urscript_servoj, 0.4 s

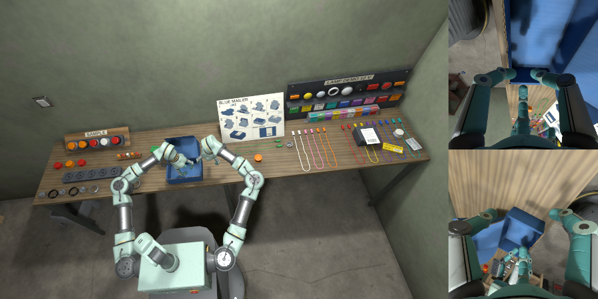R joints 106 32 -85 82 -118 106 26, 607 -150 1013, 26 18 -95, -96 16 -23, 96, tips 0 -56 147, 49 28 147, -48 28 147. L joints 106 12 -94 71 -100 97 64, 574 -13 969, 5 -24 -97, 82 56 -9, 29, tips 0 23 147, 19 -11 146, -20 -11 147. Torso joints 245. Base. Camera -159 -321 2238, 55 5 -83, -6 -99 -10
servoj([1.8461, 0.5558, -1.4773, 1.4283, -2.0538, 1.8505, 0.4510]) # right
rq_move(82) # right
set_thumb([0.000, -0.056, 0.147]) # right
set_index([0.049, 0.028, 0.147]) # right
set_middle([-0.048, 0.028, 0.147]) # right
servoj([1.8578, 0.2137, -1.6422, 1.2423, -1.7455, 1.7013, 1.1190]) # left
rq_move(202) # left
set_thumb([0.000, 0.023, 0.147]) # left
set_index([0.019, -0.011, 0.146]) # left
set_middle([-0.020, -0.011, 0.147]) # left
set_torso([0.245])
set_base([0.000, 0.000, 0.0000])

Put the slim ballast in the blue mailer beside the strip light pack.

servoj([1.8839, 0.4645, -1.5613, 1.2854, -2.0943, 2.0437, 0.7803]) # right
rq_move(72) # right
set_thumb([0.000, -0.059, 0.147]) # right
set_index([0.051, 0.029, 0.147]) # right
set_middle([-0.051, 0.029, 0.147]) # right
servoj([2.0146, 0.1484, -1.7016, 1.4428, -1.7514, 1.9152, 1.4958]) # left
rq_move(168) # left
set_thumb([0.000, 0.034, 0.147]) # left
set_index([0.029, -0.016, 0.146]) # left
set_middle([-0.029, -0.016, 0.147]) # left
set_base([0.000, 0.000, -0.0002])
